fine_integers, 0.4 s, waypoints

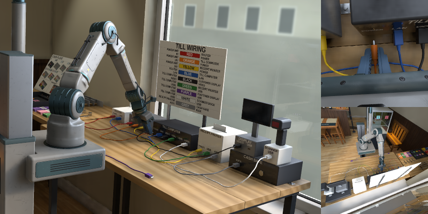R 607 187 856, 48 2 -88, 3 -100 0, 12. Base. Camera -694 -1531 1410, 61 77 -19, 79 -61 7
60694,18651,85608,-30360,-448,-7685,1168,0,0,0

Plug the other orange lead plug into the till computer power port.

62094,18598,85642,-30285,-445,-7960,0,-3,1,4
